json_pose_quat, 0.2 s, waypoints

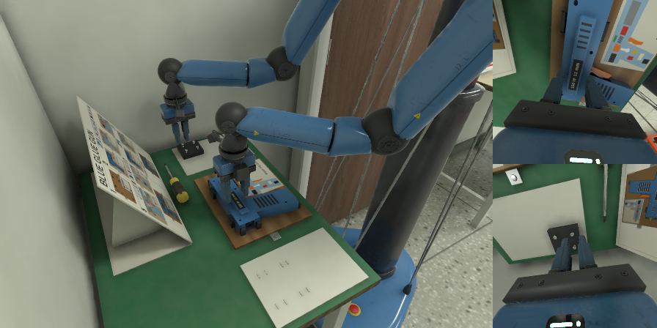R 545 -337 862, 0 0 -100, 99 11 0, 18. L 470 -31 857, 0 0 -100, -99 -11 0, 41. Base. Camera 661 542 1432, -28 -73 -62, -93 37 -1
{"right": {"position": [0.545, -0.337, 0.862], "rotation": [0.001, 0.669, 0.743, 0.000], "gripper": 0.018}, "left": {"position": [0.470, -0.031, 0.857], "rotation": [0.001, -0.747, 0.665, 0.003], "gripper": 0.041}, "base": [0.000, 0.000, 0.000]}

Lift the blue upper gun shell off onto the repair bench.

{"left": {"position": [0.469, -0.031, 0.850], "rotation": [0.001, -0.745, 0.667, 0.001]}}
